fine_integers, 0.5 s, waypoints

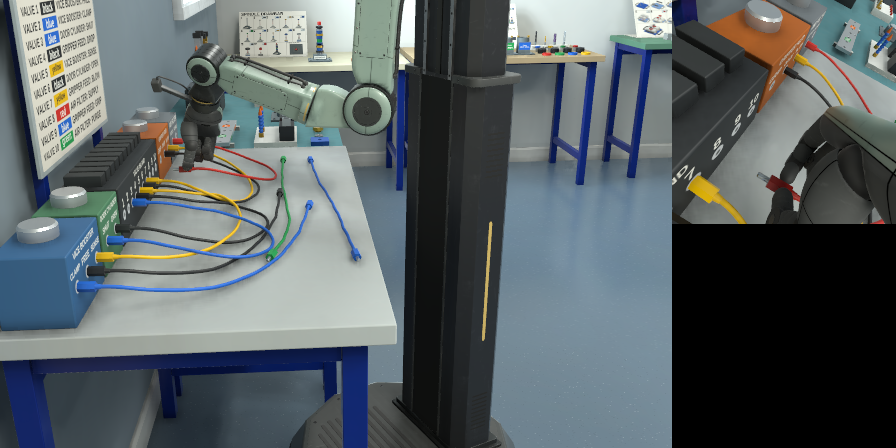R 394 -295 913, 27 13 -95, -36 -91 -22, 0, tips 23 41 129, 25 67 131, 8 54 75, -14 52 67. Base. Camera 803 1235 1357, -42 -84 -35, -89 46 -1
39393,-29533,91309,-28799,5779,-3546,27,2263,4117,12895,2451,6726,13090,849,5381,7541,-1415,5225,6705,0,0,0

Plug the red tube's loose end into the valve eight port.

39658,-29893,89909,-28840,5750,-3566,12,2464,5517,12195,2751,5426,12290,849,5481,7441,-1457,5206,6685,5,0,2
